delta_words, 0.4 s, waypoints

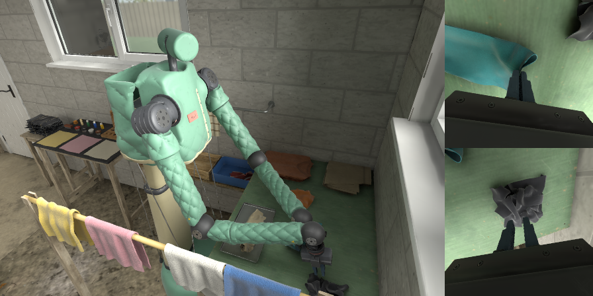R 337 1037 671, 21 97 -13, 90 -24 -37, 18. L 301 1113 850, 3 100 6, -53 7 -84, 3. Base. Camera 1974, -3 53 85, 100 6 0

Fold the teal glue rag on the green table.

R right 0 L right 12 up 28 away 17 tipaway 0 open 1 B500500500
